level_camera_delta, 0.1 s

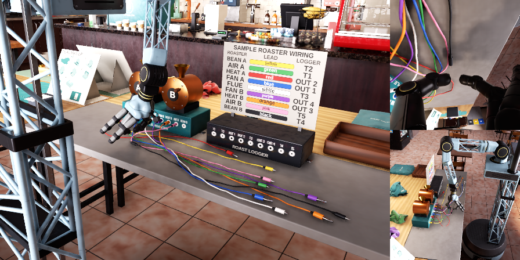R -247 526 1318, -37 91 21, -64 -9 -76, 17, tips 0 -21 157, 30 124 157, 0 19 160, -30 123 158. Base. Camera 586, 1 36 93, 100 -3 0

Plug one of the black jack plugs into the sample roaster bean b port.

R475511512500500500501t500500500i500500500m500500500r500502499 B500500500
